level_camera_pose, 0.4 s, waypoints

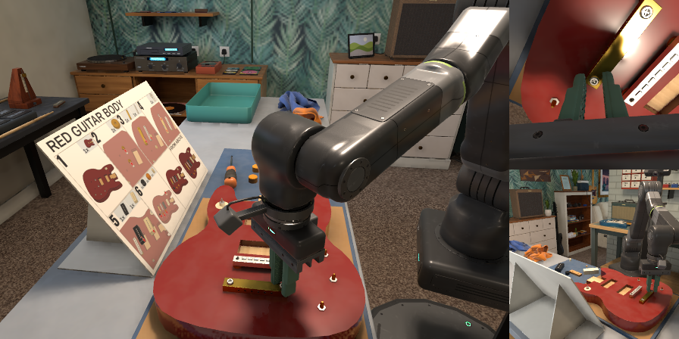R 43 389 373, 0 100 0, -53 0 85, 18. Camera 471, 0 47 88, 100 0 0
R511597343500600500447500585018

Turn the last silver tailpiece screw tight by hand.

R511597343500600500400500505018
